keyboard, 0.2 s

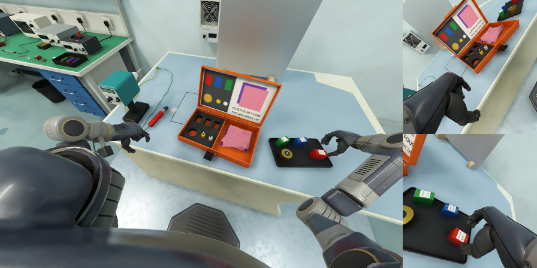R 567 527 295, 0 100 0, 18 0 98, 44, tips 15 17 124, 23 77 126, 6 76 126, -10 40 66, -21 39 60. L -250 473 279, 0 100 0, -66 0 -75, 33, tips 15 -14 124, 15 -80 126, 7 -44 74, -10 -40 66, -22 -39 59. Base. Camera 616, 0 82 58, 100 0 0

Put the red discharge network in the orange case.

R> f26 x11 thumb 0 5 0 index 0 -6 0 middle 0 -6 0
